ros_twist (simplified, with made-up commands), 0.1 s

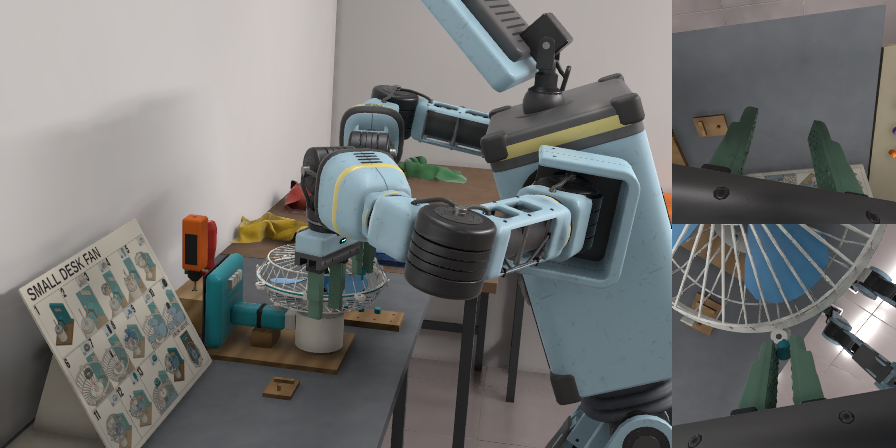R 373 33 209, 0 -1 -100, -73 -69 1, 13. L 383 316 232, 0 0 -100, 35 94 0, 46. Base. Camera 121 1691 734, 17 -95 -26, -98 -19 5

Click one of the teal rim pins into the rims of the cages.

right_twist: {linear: {x: -0.003, y: 0.018, z: -0.013}, angular: {x: 0.03, y: 0.05, z: -0.07}}
right_gripper: {position: 0.006}
left_twist: {linear: {x: 0.000, y: 0.000, z: 0.000}, angular: {x: 0.00, y: 0.00, z: 0.00}}
left_gripper: {position: 0.046}
cmd_vel: {linear: {x: 0.000, y: 0.000}, angular: {z: 0.00}}
